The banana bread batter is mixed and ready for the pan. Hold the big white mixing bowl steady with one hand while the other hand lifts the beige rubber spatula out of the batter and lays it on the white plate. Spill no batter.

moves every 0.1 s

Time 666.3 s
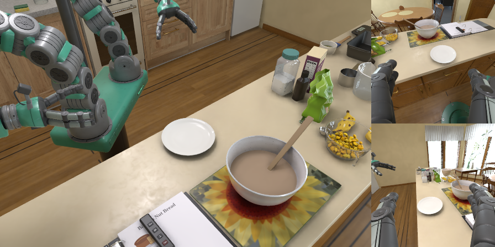C542 R431610394590507543543500410126t500425646i512574647m488574647e340583416 L488618519531550419405507469126t500575645i512426647m488426647e411556589

Lt500499500i500501500m500501500
R503501499t500506500i500494500m500494500 L503501496501500499500t500494500i500506500m500506500
R507502497500501501500t500512500i500489500m500489500 L507502490501501498500t500488500i500512500m500512500
R513504495t500511500i500489500m500489500 L512503482502502497500t500488500i500512500m500512500e519497497
R519506493501502502500t500509499i500490499m500490499 L517503476504503495500t500490500i500511500m500511500e525495493
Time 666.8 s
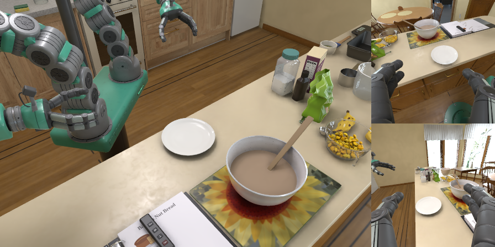C542 R435612393590508542542501409109t500436646i512562647m488562647e342583415 L492619513530551419405511471107t500563646i512439647m488439647e416556589

R522507492501503503500t500507500i500489500m500489500 L520503471505503494500t500493500i500511500m500511500
R525508491501503503500t500506500i500489500m500489500 L523504467505503493500t500495500i500511500m500511500
R528509490501503503500t500506500i500488500m500488500 L525506463506503492500t500495500i500511500m500511500
R530510489501504503500t500506500i500489500m500489500 L527507459506503491500t500494500i500511500m500511500
R532511488501505504500t500507500i500489500m500489500 L529506457507504490500t500493500i500511500m500511500
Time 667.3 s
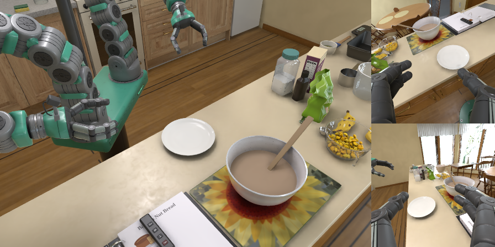C542 R449616387592512537537505407083t500446646i512546647m488546647e350583409 L505622494531555423405526481082t500554646i512454647m488454647e435554581

R533511488501505504500t500508500i500488500m500488500 L531506456507505490500t500492500i500512500m500512500
R533511487501505504500t500509500i500490500m500490500 L531506456507505489500t500491500i500510500m500510500
R533511487501505504500t500509500i500495500m500495500 L531508455507505489500t500491500i500505500m500505500
R533511487501505505500t500509500i500497500m500497500 L531506455508504488500t500491500i500503500m500503500
R533511488501505505500t500509500i500498500m500498500 L531508456508505488500t500491500
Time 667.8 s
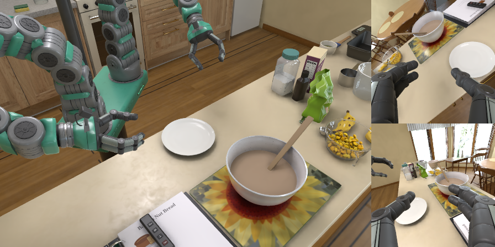C542 R465622381593518531530509405061t500458646i512536647m488536647e361582402 L520626473534561428410543494061t500542646i512465647m488465647e453554559

R533512487501505505500t500502499i500496499m500496499 L531506456508506488500t500498499i500504499m500504499
R533512487501505504500t500510498i500489498m500489498e527497489 L531508456508506488500t500490498i500510498m500510498
R534512487501506505500t500501500i500499500m500499500 L532507455509506487500t500499500i500501500m500501500
R534512488501506505500t500510499i500495500m500495500 L532508457509506486500t500490499i500504500m500504500
R533512487501506505500t500499501i500505501m500505501 L531508458509507486500t500501501i500495501m500495501
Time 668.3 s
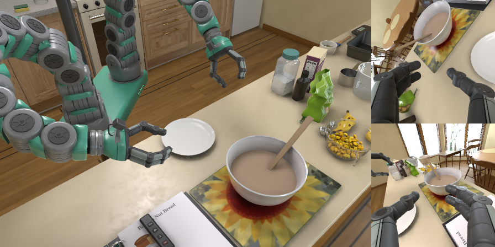C542 R485629374594526523520514403044t500468645i512529646m488529646e376581396 L538630448540565435423562515045t500532645i512470646m488470646e463558531

R533512487502506505500 L530507459510507486500t500501500
R533512487502506506500 L529509461510507486500
R533512488502506506500 L528506463509507485500
R534513488501507506500 L527507466510508485500
R534512489501508506500 L525506469510508486500
